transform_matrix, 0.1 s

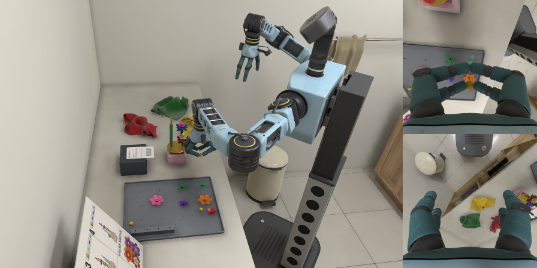R 345 -51 1189, 0 0 -100, 0 100 0, 112, tips 19 -66 131, 19 66 131, -19 66 131, -19 -66 131. L 341 339 978, 0 0 -100, -70 -71 0, 0, tips 19 7 108, 19 -7 109, -19 -13 109, -19 14 109. Base. Camera -180 1256 1855, 40 -70 -59, -85 -53 6
right matrix: -1.000 0.000 -0.001 0.345 0.000 1.000 -0.003 -0.051 0.001 -0.003 -1.000 1.189; gripper: 0.112; thumb: 0.019 -0.066 0.131; index: 0.019 0.066 0.131; middle: -0.019 0.066 0.131; ring: -0.019 -0.066 0.131
left matrix: 0.713 -0.701 -0.004 0.341 -0.701 -0.713 0.004 0.339 -0.006 0.000 -1.000 0.978; gripper: 0.000; thumb: 0.019 0.007 0.108; index: 0.019 -0.007 0.109; middle: -0.019 -0.013 0.109; ring: -0.019 0.014 0.109
base: 0.000 0.000 0.000

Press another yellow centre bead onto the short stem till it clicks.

right matrix: -1.000 0.000 -0.001 0.345 0.000 1.000 -0.001 -0.051 0.001 -0.001 -1.000 1.189
left matrix: 0.559 -0.829 0.003 0.373 -0.829 -0.559 -0.001 0.302 0.002 -0.002 -1.000 1.000; thumb: 0.019 0.006 0.108; index: 0.019 -0.006 0.108; middle: -0.019 -0.011 0.108; ring: -0.019 0.012 0.108
